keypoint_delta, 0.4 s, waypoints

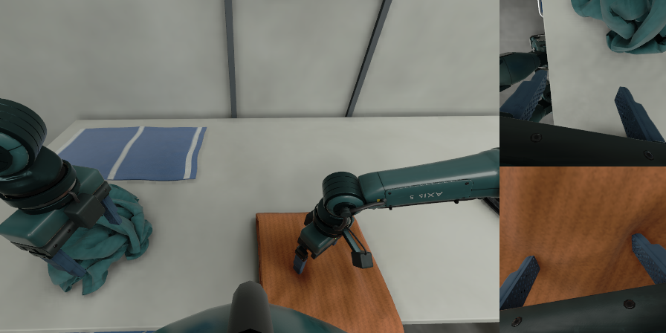R 156 492 243, -1 100 0, -81 -1 -58, 108. L -252 332 183, -2 100 1, 19 -1 98, 80. Base. Head 0 42. Camera 1335, 0 67 74, 100 0 0

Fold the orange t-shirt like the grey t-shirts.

R500497499505500503498500497 L500500500 B500500500 E500500
